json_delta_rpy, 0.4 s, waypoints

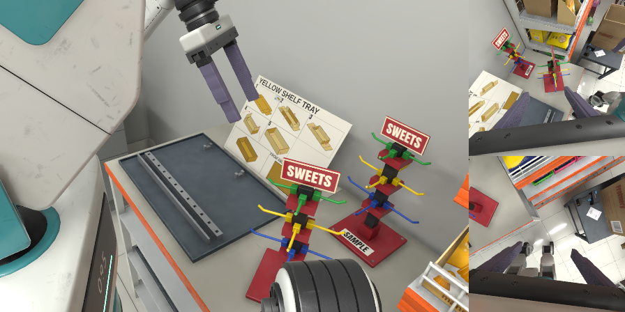R 334 -133 276, 0 0 -100, -17 -98 0, 128. L 375 358 439, 43 -27 -86, -53 -85 0, 90. Base. Camera 239 -263 763, 16 80 -58, 99 -17 4

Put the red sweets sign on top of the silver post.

{"done": true}
